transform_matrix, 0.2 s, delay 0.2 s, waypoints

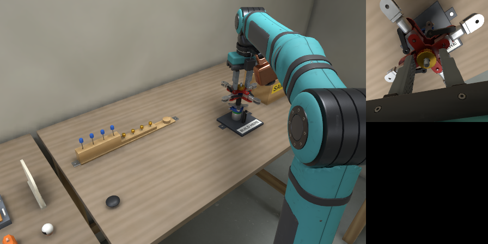R 547 -384 1003, 0 0 -100, -41 -91 0, 37. Camera -1 378 1499, 60 -54 -59, -66 -76 2
matrix: 0.912 -0.410 -0.003 0.547 -0.410 -0.912 -0.004 -0.384 -0.001 0.004 -1.000 1.003; gripper: 0.037

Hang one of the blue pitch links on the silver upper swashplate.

matrix: 0.915 -0.403 -0.005 0.547 -0.403 -0.915 0.002 -0.384 -0.005 0.000 -1.000 1.014
